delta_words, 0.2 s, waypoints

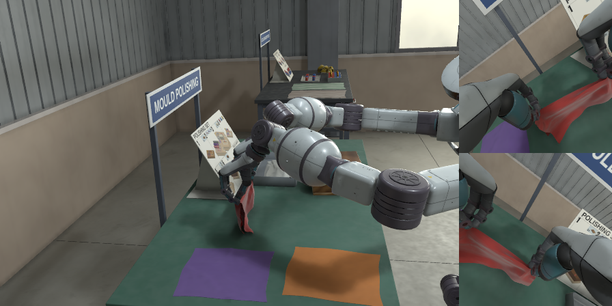R 33 604 1547, 0 100 1, -98 0 21, 0, tips 18 49 154, 31 60 154, 5 62 155. L -11 606 1359, 0 100 0, 98 -1 -21, 0, tips 23 -57 149, 30 -70 152, 7 -54 151. Base. Camera 733, -2 31 95, 100 6 0

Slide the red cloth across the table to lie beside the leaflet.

R left 20 down 9 away 2 tipaway 0t506527489i498485493m502490495 L left 19 down 9 away 2 tipaway 0t500491496i499508497m499501500 B500500500
